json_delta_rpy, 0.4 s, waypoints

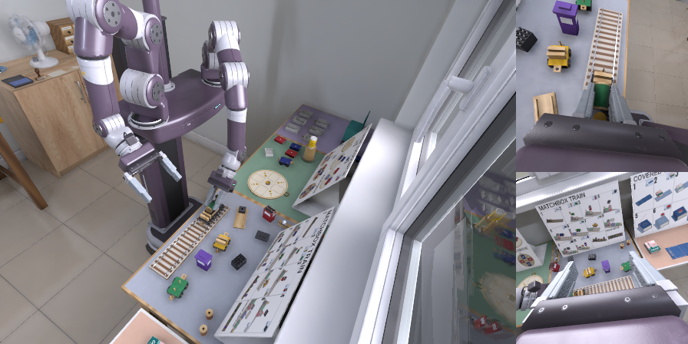R 283 -364 314, 84 -6 -54, -9 -100 -3, 94. L 303 -175 67, 0 -68 -73, -100 0 0, 29. Base. Camera 737 -719 891, -32 66 -68, 86 50 9

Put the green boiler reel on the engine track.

{"right": {"position": {"x": 0.1, "y": 0.0, "z": -0.1}}, "left": {"position": {"x": -0.8, "y": -0.1, "z": -8.4}, "grip": 0.26}, "base": {"forward": -0.1, "left": -0.1, "turn_left": 0.0}}
